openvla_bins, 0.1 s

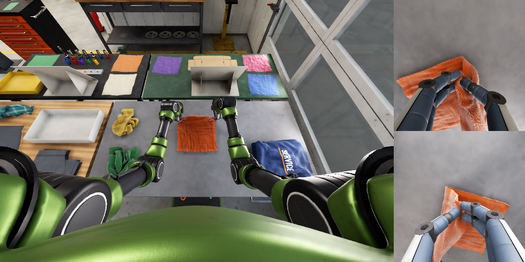R 131 -102 949, 0 45 89, 37 83 -42, 1, tips 0 -7 145, 12 10 147, -12 10 147. L -125 -89 992, 0 44 90, 38 -83 41, 0, tips 0 9 144, 12 -6 147, -12 -6 147. Base. Head 0 62. Camera 1747, 0 -47 -88

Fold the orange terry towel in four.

128 137 127 134 128 128 0 128 128 128 128 128 128 128 128 128 128 135 127 133 128 128 0 128 128 128 128 128 128 128 128 128 128 128 128 128 128
